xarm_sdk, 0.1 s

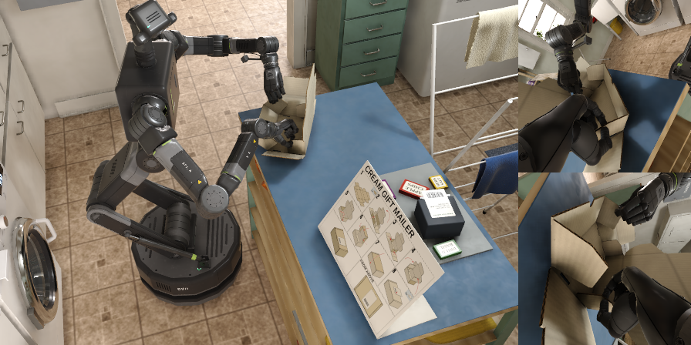R 508 -88 56, 64 -13 -76, 28 96 6, 0, tips 18 38 106, 19 51 108, 7 45 62, -10 43 56, -22 42 51. L 449 144 68, 28 -6 -96, 14 99 -2, 0, tips 18 -38 106, 19 -52 108, 6 -43 72, -10 -40 63, -21 -39 57. Base. Camera 402 -1499 1412, -2 68 -73, 100 -2 -4
right.set_servo_cartesian([507.6, -87.8, 55.6, 175.2, 40.6, 160.7])
right.set_gripper_position(0)
right.move_thumb(17.5, 37.7, 105.6)
right.move_index(19.5, 51.4, 108.0)
right.move_middle(6.6, 45.2, 62.2)
right.move_ring(-10.0, 43.2, 55.7)
right.move_little(-21.9, 41.8, 50.6)
left.set_servo_cartesian([449.2, 143.8, 67.9, -178.7, 16.7, 172.3])
left.set_gripper_position(0)
left.move_thumb(17.7, -38.2, 105.5)
left.move_index(19.5, -52.2, 107.9)
left.move_middle(6.2, -43.2, 71.5)
left.move_ring(-9.8, -40.1, 63.3)
left.move_little(-21.0, -39.4, 56.8)
base.move(0.0, 0.0, 0.0)

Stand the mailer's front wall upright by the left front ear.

right.set_servo_cartesian([508.1, -89.0, 49.8, 175.5, 40.2, 160.8])
right.move_thumb(21.4, 54.9, 97.2)
right.move_index(23.2, 32.8, 91.8)
right.move_middle(6.6, 44.4, 62.8)
right.move_ring(-10.2, 43.5, 55.6)
right.move_little(-21.1, 41.0, 51.3)
left.set_servo_cartesian([458.0, 141.7, 64.3, -178.4, 15.3, 172.4])
left.set_gripper_position(5)
left.move_thumb(19.9, -56.2, 93.6)
left.move_index(22.9, -33.2, 94.0)
left.move_middle(6.2, -43.2, 69.2)
left.move_ring(-9.9, -40.1, 60.9)
left.move_little(-20.0, -39.3, 54.8)
